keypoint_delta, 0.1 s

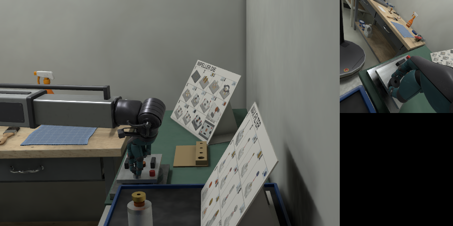R -130 581 1394, -4 100 -4, -36 2 93, 22, tips 14 26 122, 23 62 123, 6 63 123, -8 28 65, -17 31 56. Base. Camera 1573, -1 28 96, 100 4 0

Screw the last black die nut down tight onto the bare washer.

R500501499491500514509500491t501505499i500497499m500498499r500500499l500500500 B500500500
